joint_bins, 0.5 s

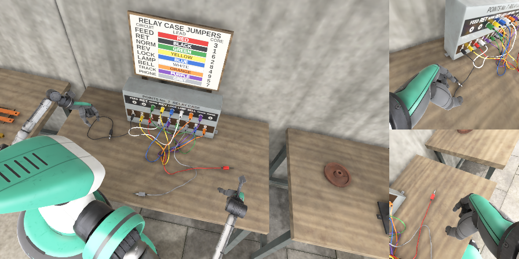R joints -6 64 23 111 73 -75 81, 469 -391 1018, 24 70 -67, 58 -66 -48, 28, tips 15 17 124, 15 76 126, 7 44 74, -10 40 66, -22 39 60. L joints -9 50 30 111 85 -85 26, 394 359 989, -17 -66 -73, -95 -8 29, 27, tips 15 -17 125, 16 -76 125, 6 -43 74, -10 -40 66, -21 -39 60. Torso joints 297. Base. Camera -30 -430 2055, 54 26 -80, 56 -82 11

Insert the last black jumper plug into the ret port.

128 128 128 128 128 128 128 73 128 128 128 128 128 128 128 128 128 128 128 128 128 128 128 164 133 82 90 151 122 49 73 128 128 128 128 128 128 128 128 128 128 128 128 128 128 128 128 128 128 128
